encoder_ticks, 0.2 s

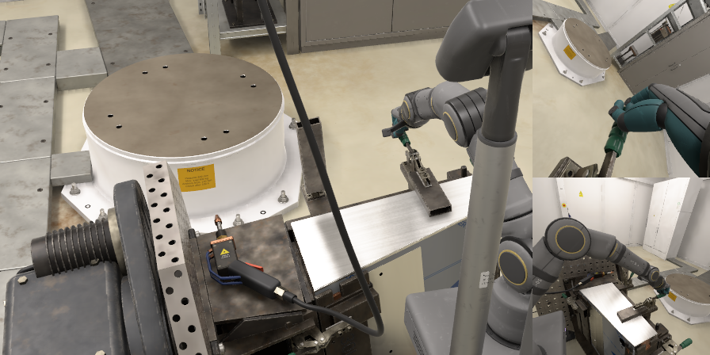R joints -24 40 -22 87 5 11 3, 650 55 909, 15 -13 -98, 99 4 14, 0, tips 30 55 86, 18 36 54, 4 35 55. Torso joints 521. Camera -1010 616 2075, 80 -11 -59, -16 -99 -3
1779,2502,1797,3033,2109,2177,2080,0,30,55,86,18,36,54,4,35,55,521

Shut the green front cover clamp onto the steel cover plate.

1770,2477,1789,3022,2102,2229,2079,0,27,56,85,18,36,53,4,35,56,522
